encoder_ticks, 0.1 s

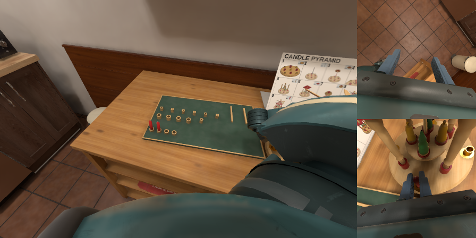R joints 78 103 -119 126 -141 98 -28, 145 -570 86, -33 -68 -66, -90 44 0, 13. L joints 124 40 -112 97 -85 103 124, 485 274 343, 12 40 -91, 96 -27 0, 70. Torso joints 442. Base. Head -34 46. Camera 96 -45 552, 57 -39 -72, -56 -83 0
2930,3225,688,3483,449,3160,1731,13,3459,2504,778,3150,1082,3216,3457,70,442,0,0,2048,1657,2570

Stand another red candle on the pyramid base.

2930,3229,690,3484,450,3155,1729,25,3459,2504,778,3150,1082,3216,3457,70,442,0,0,2048,1658,2570
